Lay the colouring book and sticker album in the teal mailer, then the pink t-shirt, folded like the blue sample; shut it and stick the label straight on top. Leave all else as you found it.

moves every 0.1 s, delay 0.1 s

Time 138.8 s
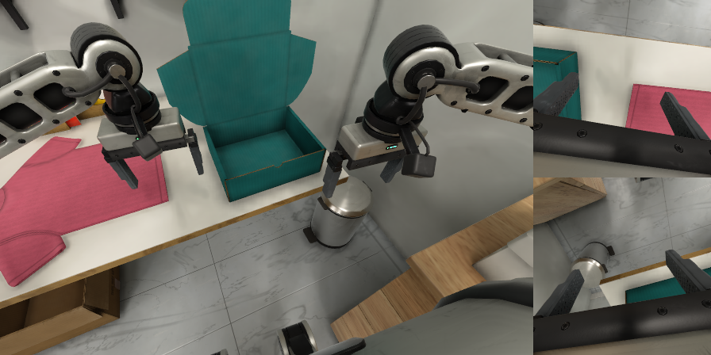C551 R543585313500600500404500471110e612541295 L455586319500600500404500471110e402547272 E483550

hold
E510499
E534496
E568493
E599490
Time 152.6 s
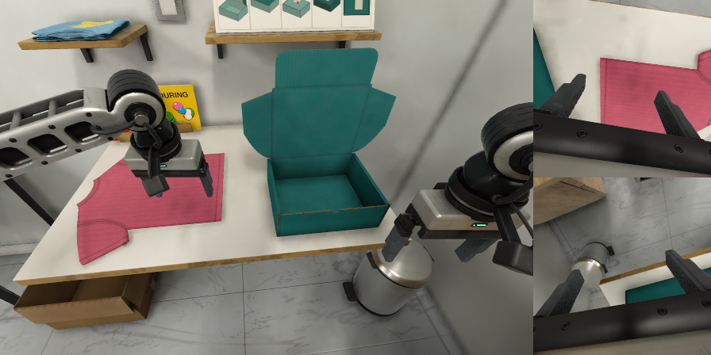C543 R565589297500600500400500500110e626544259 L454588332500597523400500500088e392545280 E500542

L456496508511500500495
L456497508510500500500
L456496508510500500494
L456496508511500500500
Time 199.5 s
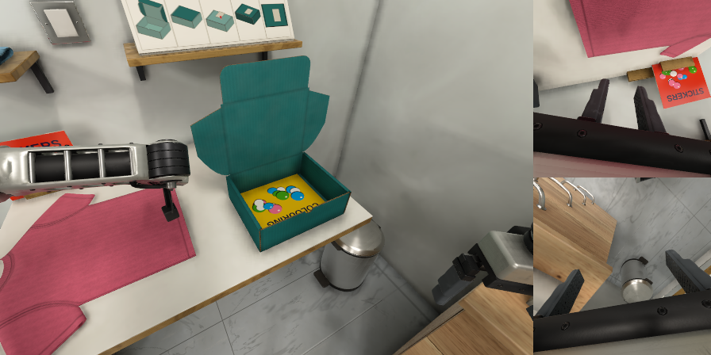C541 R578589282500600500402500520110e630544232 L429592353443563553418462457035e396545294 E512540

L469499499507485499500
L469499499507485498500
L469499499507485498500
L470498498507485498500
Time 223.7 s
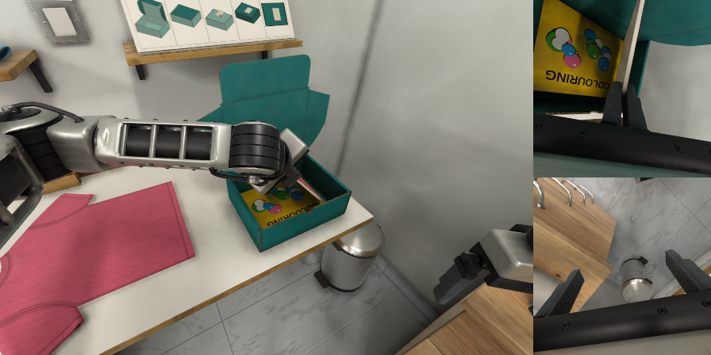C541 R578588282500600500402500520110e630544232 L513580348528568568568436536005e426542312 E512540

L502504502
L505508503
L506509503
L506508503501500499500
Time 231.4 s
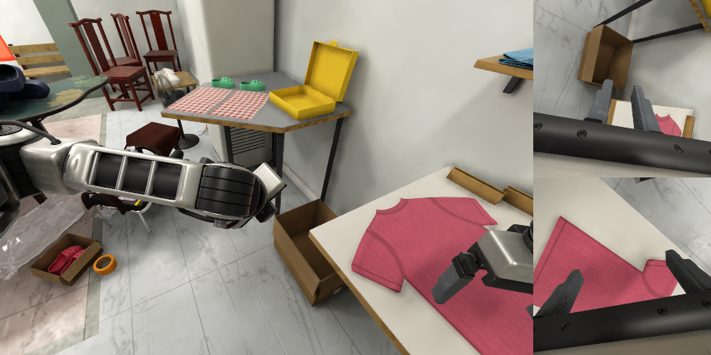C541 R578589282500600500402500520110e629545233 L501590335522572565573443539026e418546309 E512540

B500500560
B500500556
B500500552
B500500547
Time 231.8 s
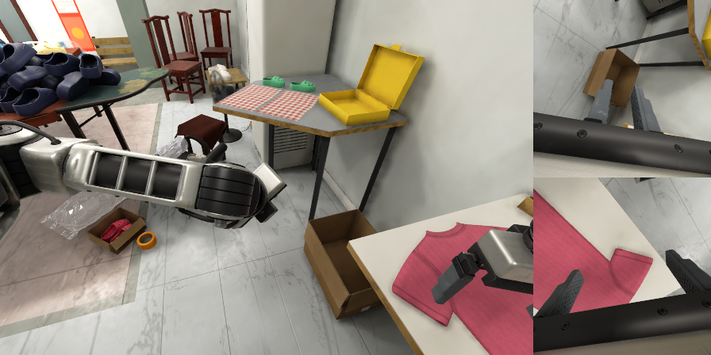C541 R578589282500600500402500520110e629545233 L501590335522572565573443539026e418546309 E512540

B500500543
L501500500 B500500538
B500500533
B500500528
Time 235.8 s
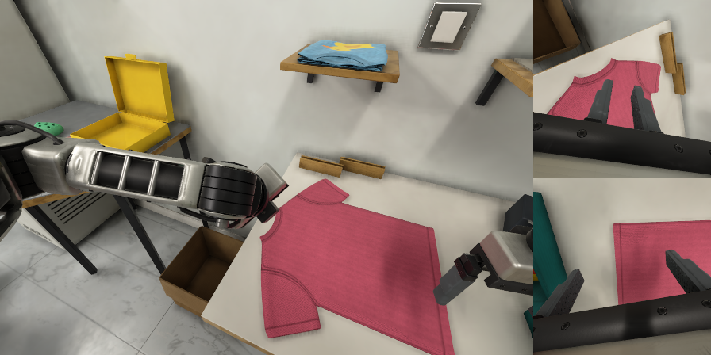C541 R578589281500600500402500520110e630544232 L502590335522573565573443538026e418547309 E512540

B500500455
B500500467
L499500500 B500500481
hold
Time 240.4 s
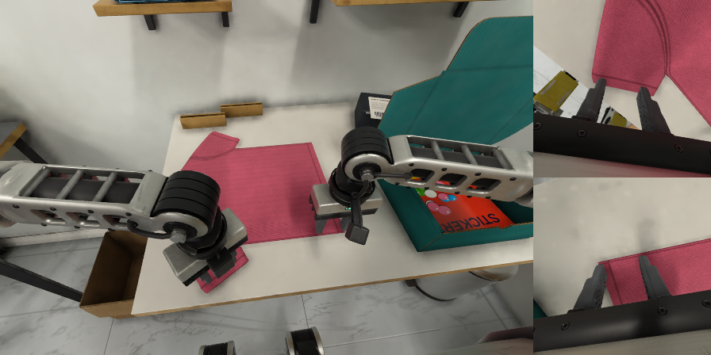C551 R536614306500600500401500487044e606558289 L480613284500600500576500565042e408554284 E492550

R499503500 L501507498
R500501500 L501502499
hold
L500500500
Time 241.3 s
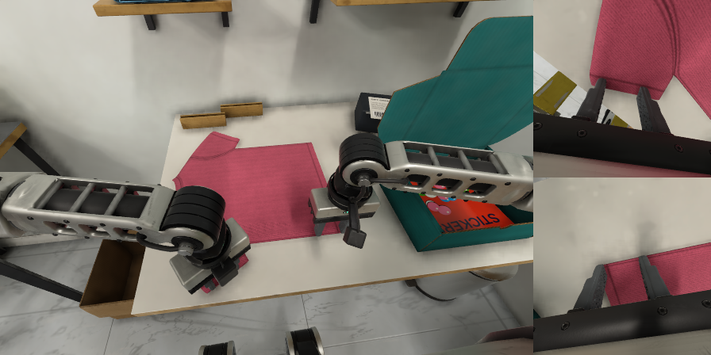C551 R536617306500600500401500487044e606559288 L481617283500600500576500565042e409556283 E492550

L500503500
R500501500 L500503500
R500501500 L500503500
R500501500
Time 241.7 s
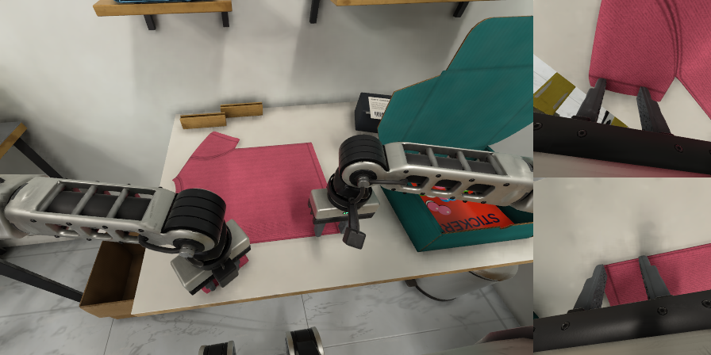C551 R536617306500600500401500487044e606559288 L481618283500600500576500565042e409557283 E492550

R500502500 L500502500
hold
hold
R500501500
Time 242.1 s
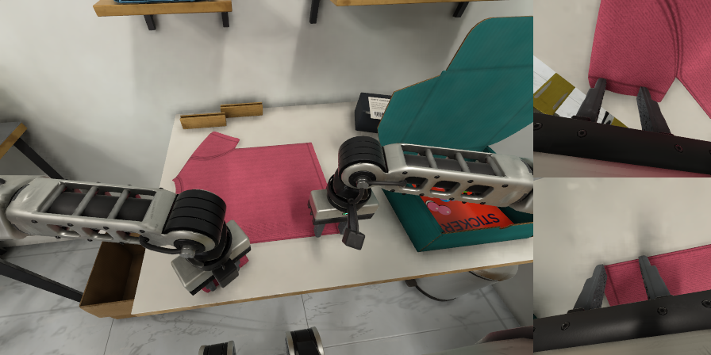C551 R536618306500600500401500487044e606560288 L481618283500600500576500565042e409557283 E492550

hold
R500501500500500500491 L500503500500500500494
R500502500
R500502500500500500503 L499502499
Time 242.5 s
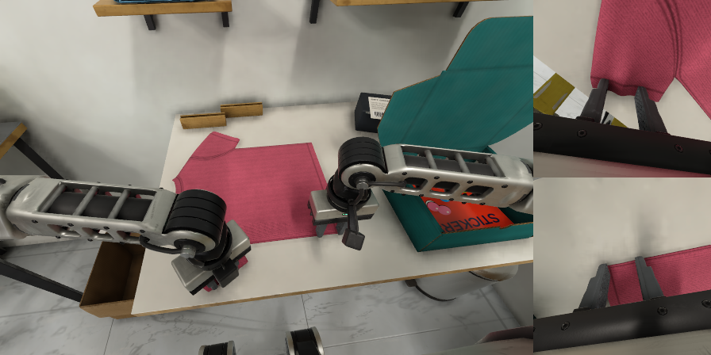C551 R536618306500600500401500487035e606560288 L481618283500600500576500565037e409557283 E492550

hold
R500501500500500500492 L500502500500500500495
hold
R500501500500500500503 L500503500
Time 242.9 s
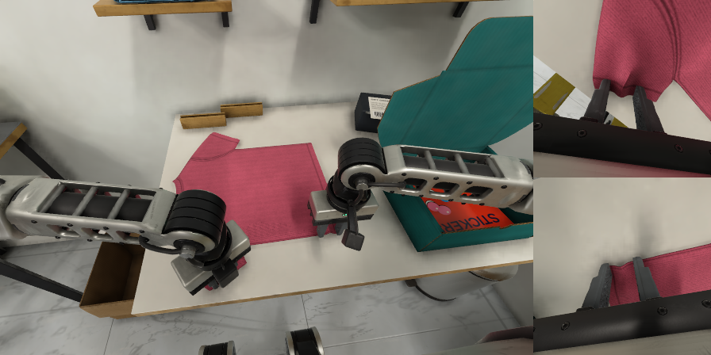C551 R536618306500600500401500487030e606560288 L481618283500600500576500565032e409557283 E492550

R500502500
R500502500499500500496 L499502500500500500494
hold
L500503500
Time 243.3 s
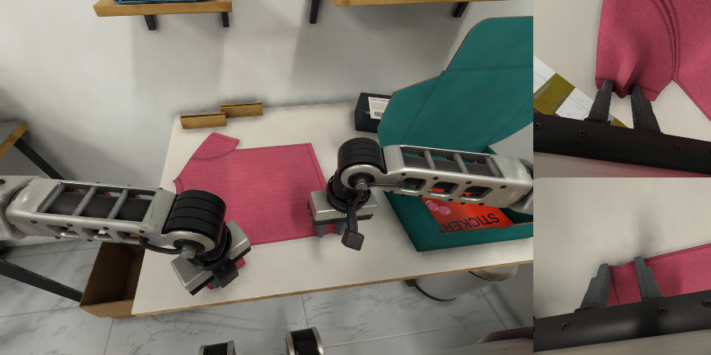C551 R536619306500600500401500487033e605560288 L481618283500600501576500564026e409557283 E492550

R500501500500500500492
hold
R500502500500500500490
R500502500500500500495 L500502500500500500494
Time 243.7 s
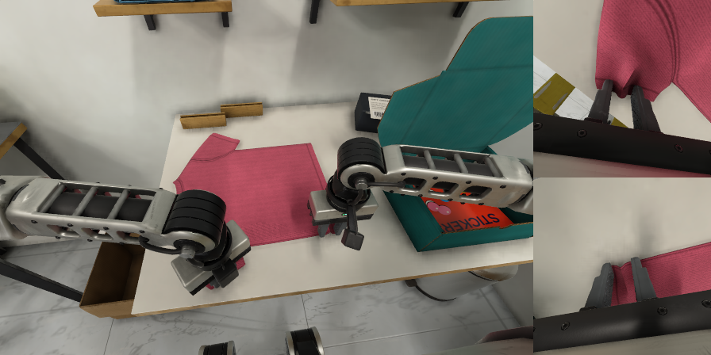C551 R536619306500600500401500487018e605560288 L481618283500600501576500565026e409557283 E492550

R500501500500500501504
hold
R501502500 L499503500
R501502500499500500492 L499503500499500500495
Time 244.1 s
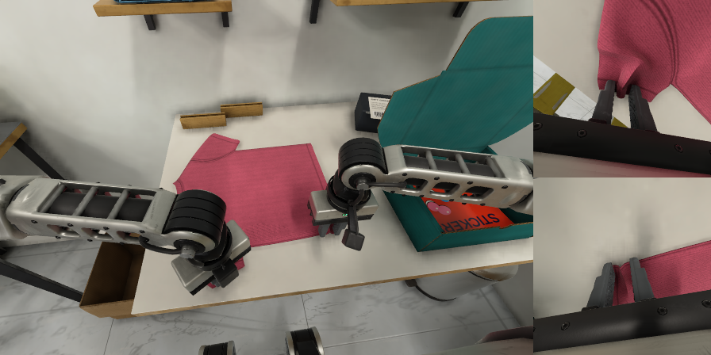C551 R536618306500600500401500487022e606560288 L481618283500600501576500564020e409557283 E492550

hold
R500502500
hold
R500502500500500500496 L500503500500500500494
hold
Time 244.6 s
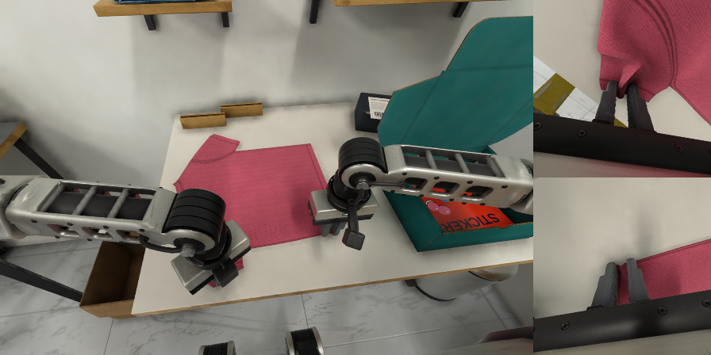C551 R536619306500600500401500487011e606560288 L481618283500600500576500564009e409557283 E492550

R500502500500500500496 L499502499500500500497
hold
hold
hold
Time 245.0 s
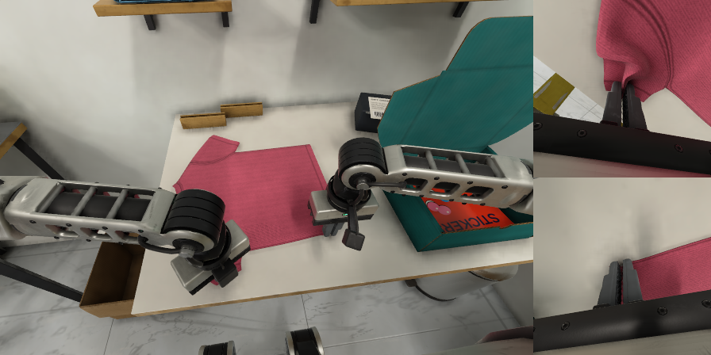C551 R536619306500600500401500487005e606560288 L481618283501600500576499564004e408557283 E492550

L500503500
hold
R500503500
hold
hold
R500502500
L499502499
hold
hold
hold
L500503500
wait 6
L499502499
R500503500
hold
R500502500 L500503500
hold
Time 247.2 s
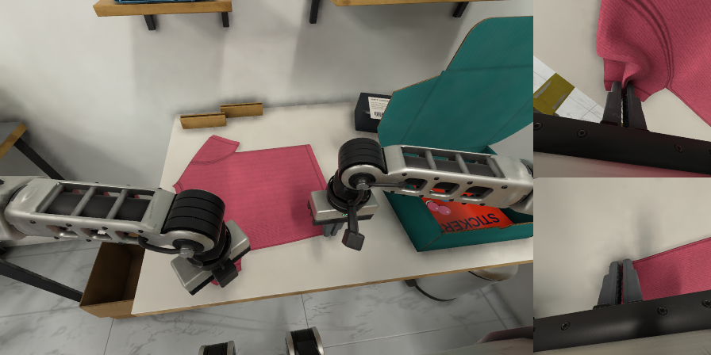C551 R536619306500600500401500487005e606560288 L481618283501600500576499564004e409557283 E492550

hold
hold
hold
hold
hold
hold
hold
hold
R500503500
hold
R500502500
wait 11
R500503500
hold
R500502500
hold
L499504499
hold
L500503500
hold
hold
hold
R500501500 L499499501
R500499501499500500500 L499495503499502501500
R500497502 L499490505499503501500
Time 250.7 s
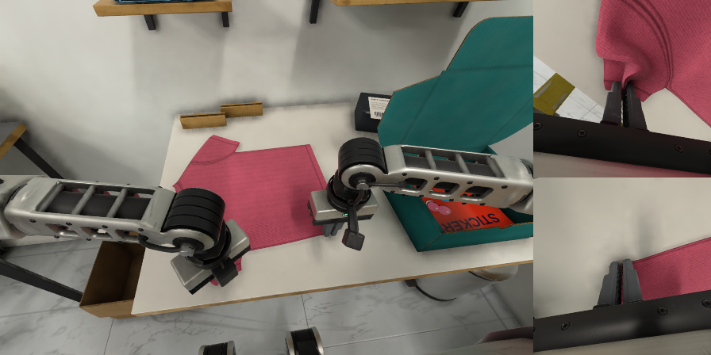C551 R536618306500600500401500487005e606560288 L481618283500600500577500564004e409557283 E492550

R500495503499500500500 L499485507500503500500
R500493503498500500500 L499483509500505500500
R499492504 L499482511499507500500
R499492506498500499500 L498481514498508500500
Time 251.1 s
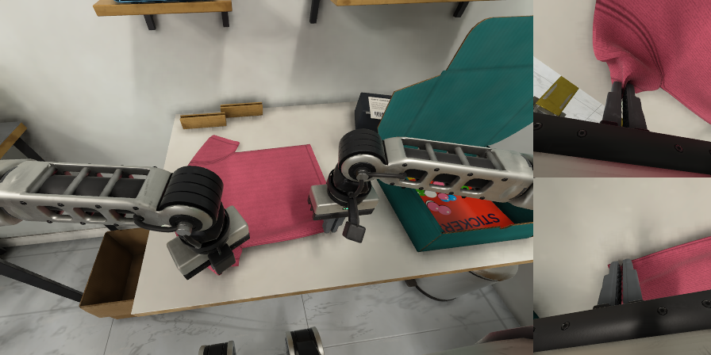C551 R536615308500600498401500487005e605559289 L480610287500600499582501557004e408552285 E492550

R499492506498500499500 L497481516498509500500
R499492506498500500500 L497483517498509499500
R499492507497499500500 L498484517499509499500
R499492508 L498486516499509500500
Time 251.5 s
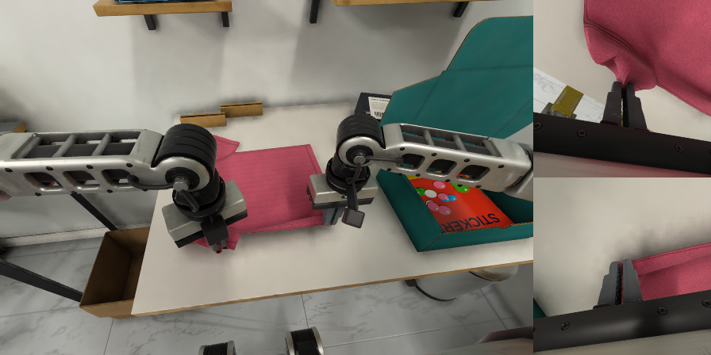C551 R535612310500600495401500487005e604558291 L479603294500600496588502547004e407548286 E492550

R499493508498500500500 L498487517499509500500
R499493508497500499500 L498488517498510499500
R499493508497500499500 L497488517498510499500
R499494508497500500500 L497489516499509499500
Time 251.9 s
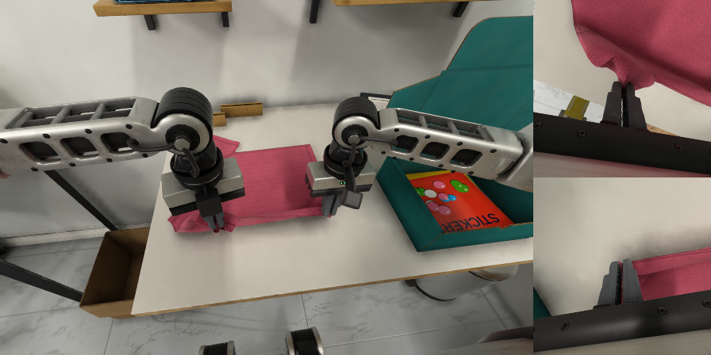C551 R535608314502599490401500486005e601556294 L478596302500600493595502532004e408543287 E492550

R499494508497499500500 L498489516499509499500
R499494509497499500500 L498491517499509499500
R498495509497500500500 L497495517499509499500
R498498509497500499500 L497499517499509499500
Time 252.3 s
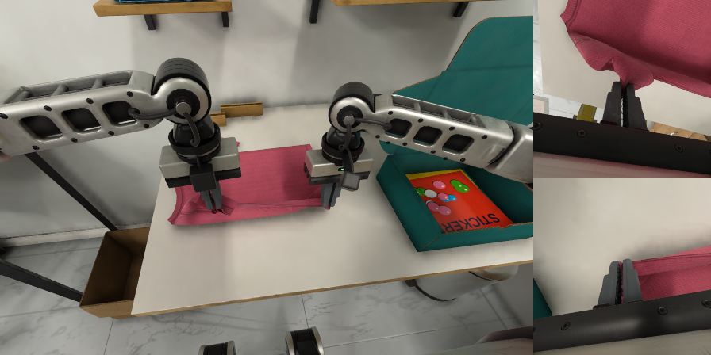C551 R534606318501599486401499486005e600555296 L477593308501600492598501520004e409541288 E492550

R499500509497500499500 L498503516499510499500
R499503510497500500500 L498506516499510499500
R499504510497499500500 L497508517499509499500
R499505509497499499500 L497509517499509499500
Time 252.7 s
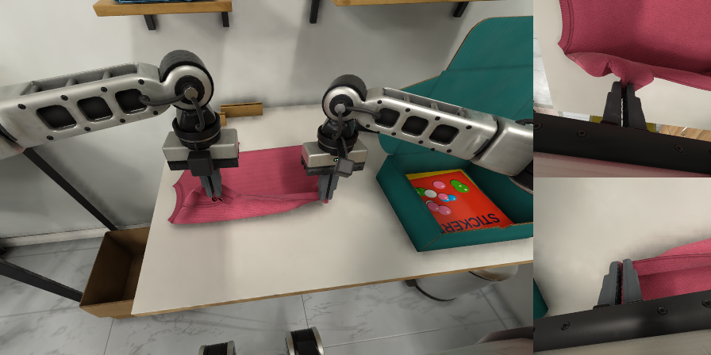C551 R534607322502598481401499486005e596555298 L476594316501599490600499505004e411541289 E492550

R499505509497500499500 L498510516499509499500
R499505509497500500500 L498511516499509499500
R498506508497499500500 L497511517499510499500
R499506508497499500500 L497512517499510498500
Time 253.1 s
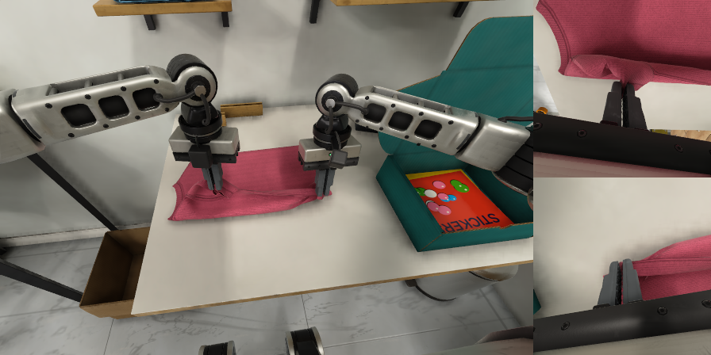C551 R533609326503597476401499485005e593556300 L475599323501599487600498491004e413542290 E492550

R499506508498500500500 L498513517499509498500
R499507508498500499500 L498515516499509499500
R499508507498500499500 L498517516499509499500
R499508506498500500500 L497518515499508499500
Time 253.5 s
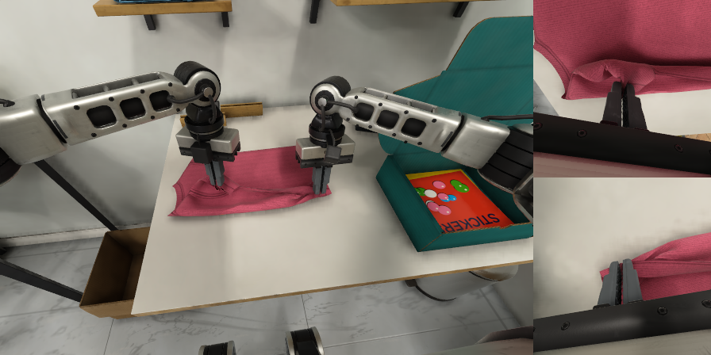C551 R532612329504596472401499484005e589557302 L474605331501599485597495476004e418545292 E492550

R499507505 L498517513499507499500
R499506504499500500500 L499516510500505499500
R500506503499500500500 L499514507500504499500
R500506502 L499511505500503499500
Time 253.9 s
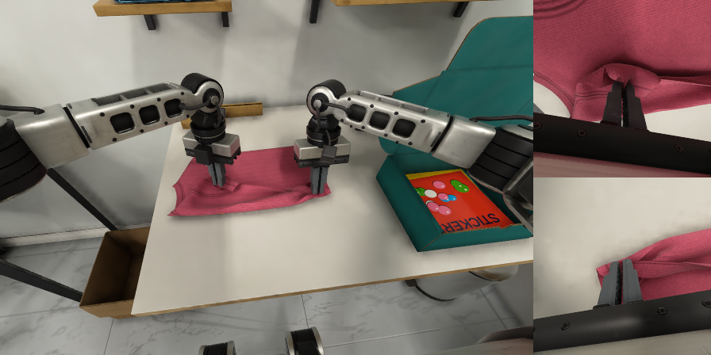C551 R532615331504595470401499484005e586558303 L473613336501599483594493467004e423548293 E492550

R500504501499500500500 L499509504500502499500
R500502501 L499506502
L500502501500501500500
R500501500
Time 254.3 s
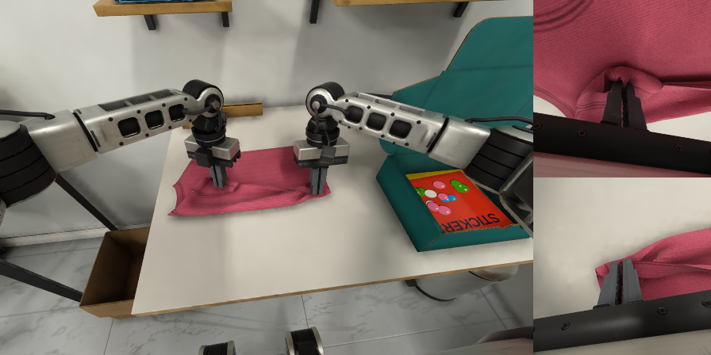C551 R532616332504595469401499484005e585558303 L472616337502598483593492464004e424550293 E492550

hold
L500499500
R500499499501500500500 L500495498500499500500
R500497498 L500491496501497501500
R501495498502500500500 L501487494501496501500
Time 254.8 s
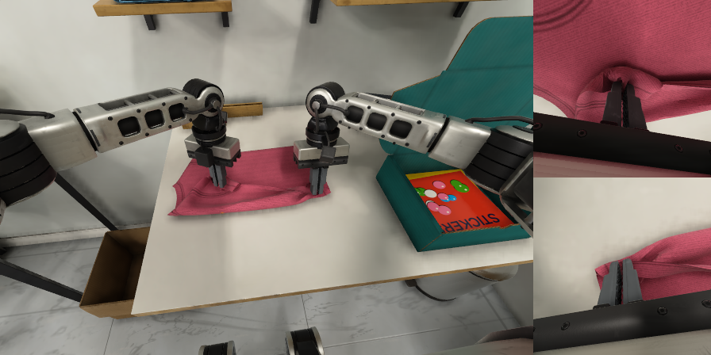C551 R532616332504595469401499484005e586558303 L472615337502598483593492464004e424549293 E492550

R501493496 L501484491501495501500
R501492495502500500500 L502481487501493501500
R501491493503500500500 L502480485501492501500
R501491492503500500500 L503481483501491501500
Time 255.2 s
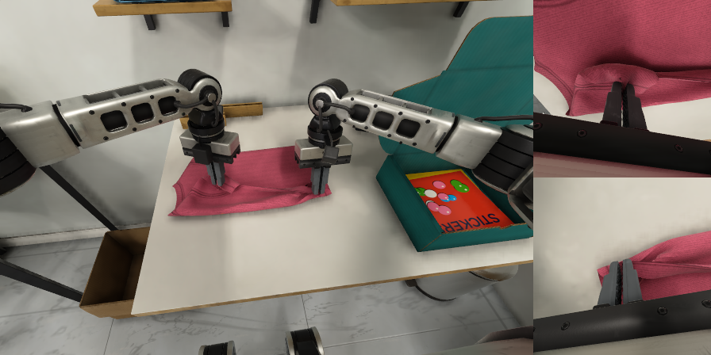C551 R533613330504596472401499484005e588557302 L473608333502599485596494472004e420546292 E492550

R501492491503500500500 L503482482501490502500
R501493490503500500500 L503484482501489502500
R502493490503501500500 L503486482501490501500
R502494490503501501500 L502487482501490501500
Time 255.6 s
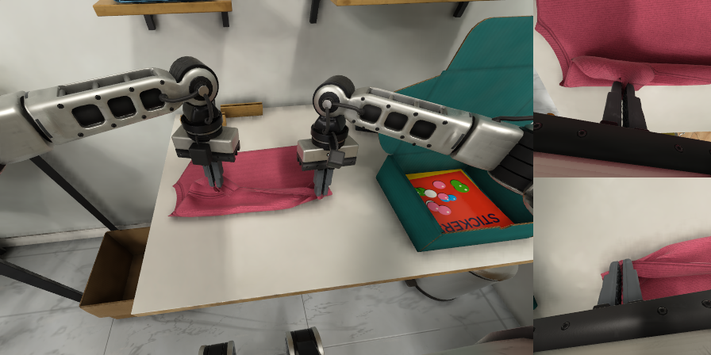C551 R533609325504597477401500484005e593556300 L475599324501599488599497489004e413543290 E492550

R501494489503500501500 L502487482501490502500
R501495489503500500500 L503488482501490502500
R502496489504500500500 L503490482501490501500
R502498488504500501500 L503494482502490501500
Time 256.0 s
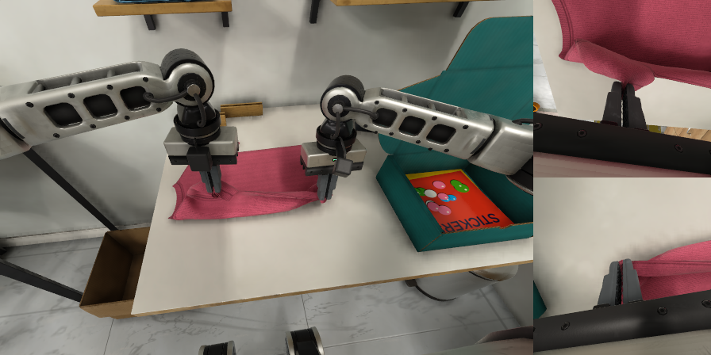C551 R534607321503598482401500485005e596555298 L475594317501599490600499503004e411541289 E492550

R502501488503501501500 L503498482502489501500
R501504489503501500500 L503502482501489501500e496498498
R502506490504500500500 L502506482501490501500
R502507490504500500500 L502507482501490501500
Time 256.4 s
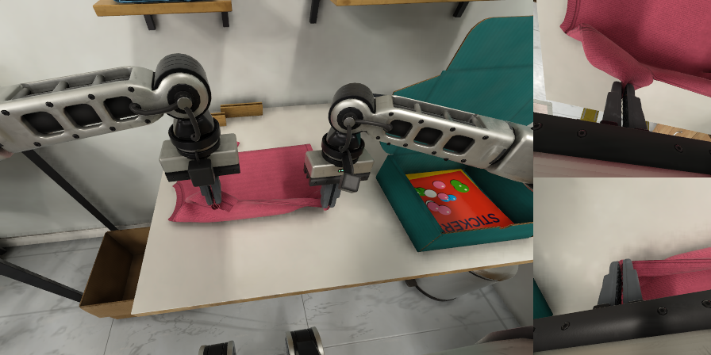C551 R534607316502599488401500486005e600555295 L477593309501600493598501519004e409540288 E492550

R502508490503501500500 L503508482501490501500
R501508490503500500500 L503510482501490501500
R501508491503500501500 L503511482502490501500
R501508491503500501500 L502512482502490500500
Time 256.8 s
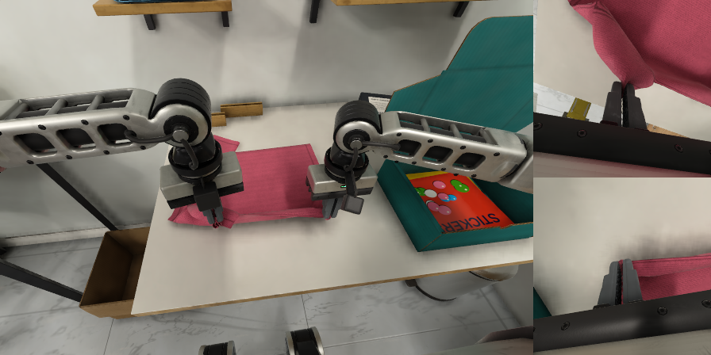C551 R535610312502600493401501486005e603557293 L478596301500600495594501534004e408542287 E492550

R502509491503500500500 L503513482501490500500
R501509492503501500500 L503515482501490501500
R501509493 L502516484502491501500
R501508495501500500500 L502517486502492500500
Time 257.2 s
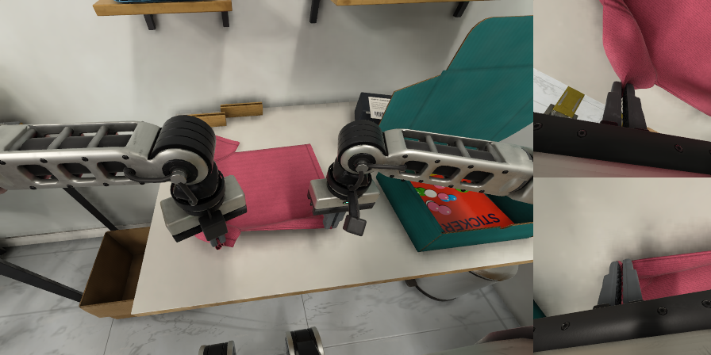C551 R536614308501600498401500487005e605558290 L479602293500600498588501548004e408546286 E492550

R501508496501500500500 L501516489501494500500
R500506497502500500500 L501514492500496500500
R500505498 L501511495500497500500
L501506497
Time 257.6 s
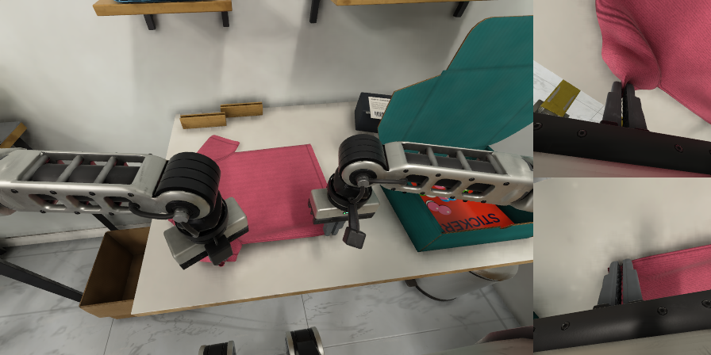C551 R536617306501600500401501487005e606559288 L480609288500600500582500557004e408551285 E492550

hold
hold
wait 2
R501500500500500501509
R502500500499500501523
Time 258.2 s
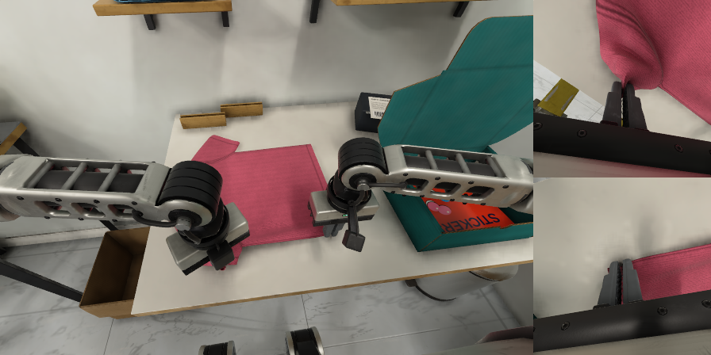C551 R536618306501600500401501487005e606559288 L480611287500600500582500558004e408552285 E492550

R502500500
R502500500500500500514
R503500501
R503499500500500500504
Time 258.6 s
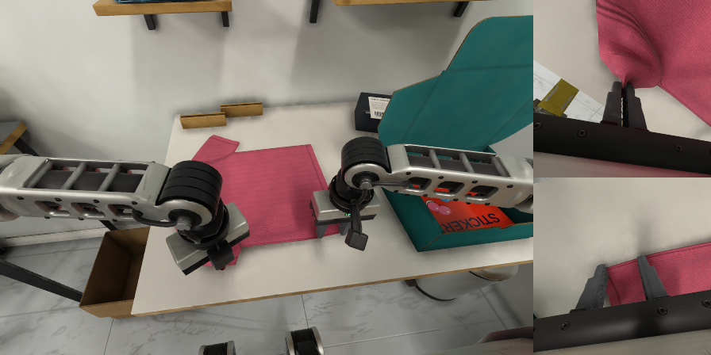C551 R537618306500600500401500487042e607559287 L480611287500600500582500558004e408552285 E492550

R501495500
R500491500500501500497
R500488500500506500500
R500486500500511500500
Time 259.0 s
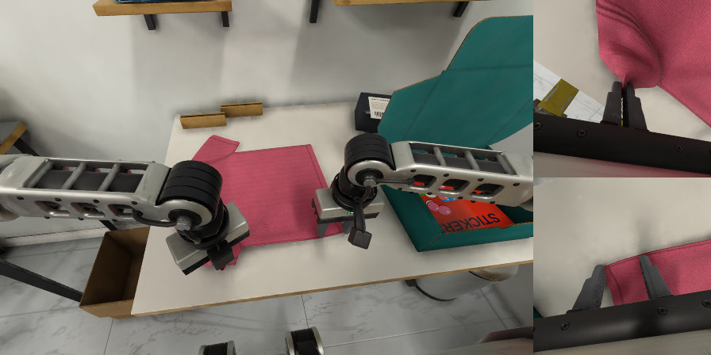C551 R538615306500600500401500489043e608558287 L480611287500600500582500558004e408552285 E492550

R500485500500514500500
R500487500500515500500
R500493500500509500500
hold
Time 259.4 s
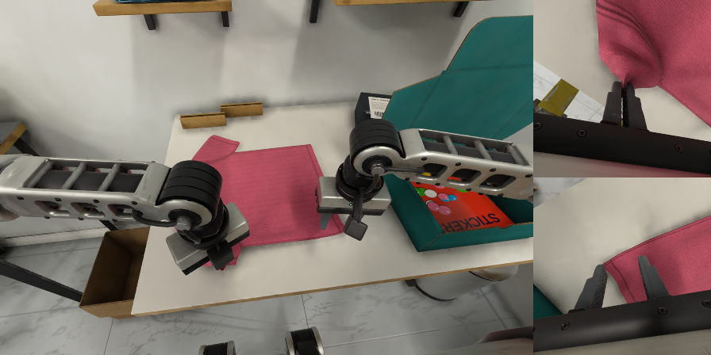C551 R538609306500600500400500509043e608556288 L480611287500600500582500558004e408552285 E492550

hold
R500500501500503500500
R500500501500507500497
R500500501500510500500
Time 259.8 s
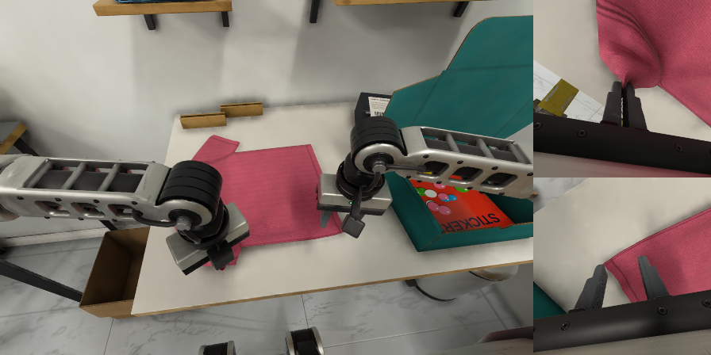C551 R538609306499600500401499512043e608556288 L480611287500600500582500558004e408552285 E492550

R500500501500512500500
R500500502500514500500
R501501502500516500496
R501501502500516500500
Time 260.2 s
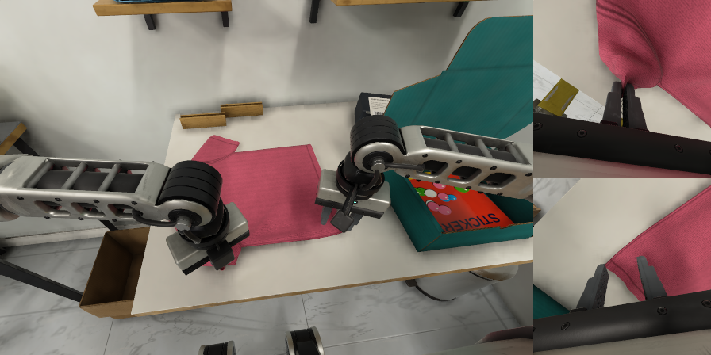C551 R538609307499600500404499529040e607557288 L480611287500600500582500558004e408552285 E492550

R500501503500516500500
R500501502500517500500
R501501501500517500496
R501501502500517500500
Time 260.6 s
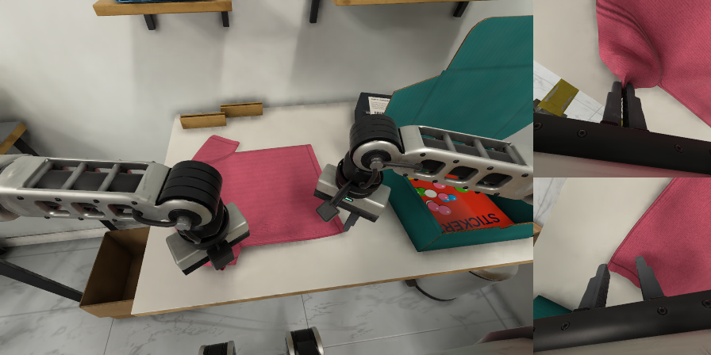C551 R538610308500600500415500553036e607558287 L480611287500600500582500558004e408552285 E492550

R500502502500517500500
R500502501500516500500
R501502501500516500495
R501502501500517500500
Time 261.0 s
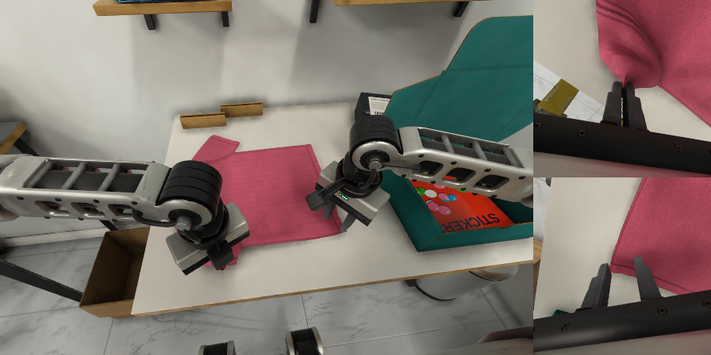C551 R538610308500600500432500573032e607559287 L480611287500600500582500558004e408552285 E492550

R501502500500517500500
R501502500500517500500
R501503501500516500500
R501505501500516500500
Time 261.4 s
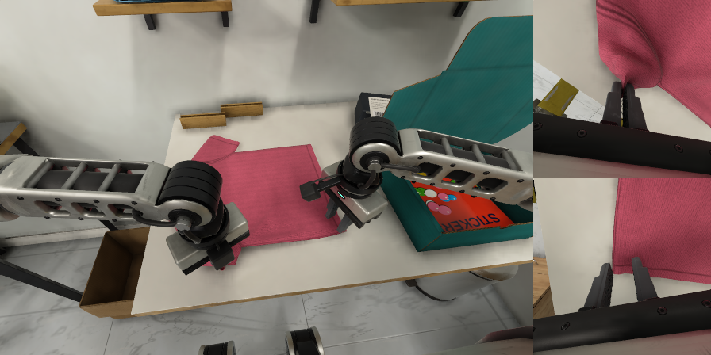C551 R538611308500600500453500588027e607560286 L480611287500600500582500558004e408552285 E492550

R500507500500516500500
R500507500500515500500
R501507500500513500500
R501506500500510500500
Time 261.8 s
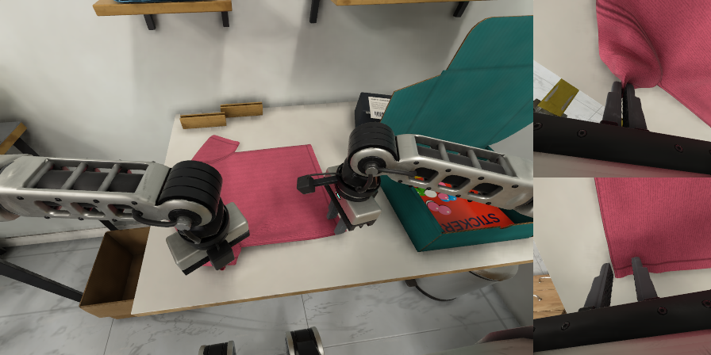C551 R539614309500600500476500597027e607562285 L480611287500600500582500558004e408552285 E492550

R501505500500507500500
R500503500500504500500
hold
hold
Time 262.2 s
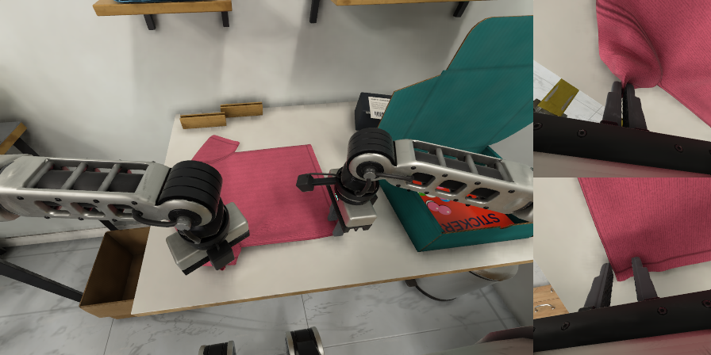C551 R539616309500600500487500599027e607563284 L480611287500600500582500558004e408552285 E492550

hold
hold
R500501500
R500502500
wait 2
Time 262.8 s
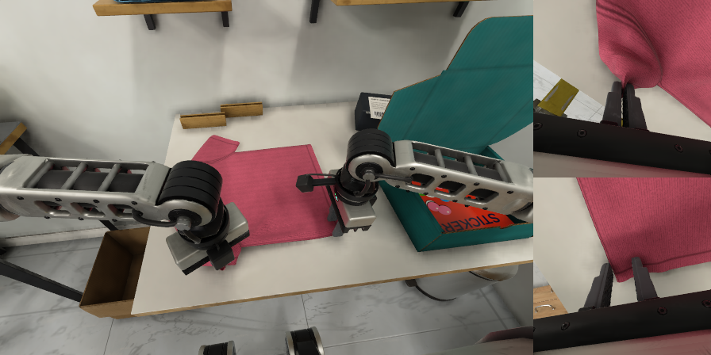C551 R539617309500600500487500599027e607563284 L480611287500600500582500558004e408552285 E492550

R500501500
hold
R500502500
hold
R500501500500500500496
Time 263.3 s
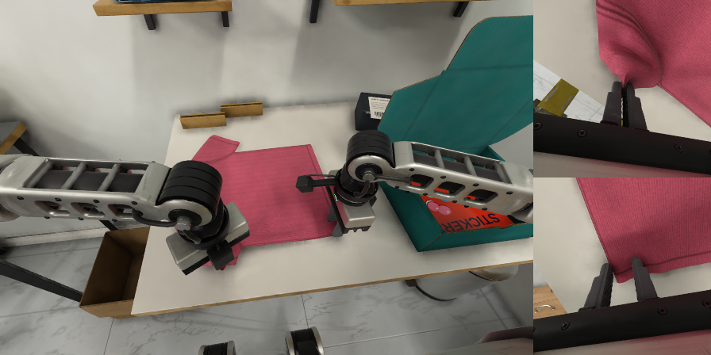C551 R539617309500600500487500599027e607564284 L480611287500600500582500558004e408552285 E492550

R500501501
R500501502500500500495
R499501502
R499501503500500500494
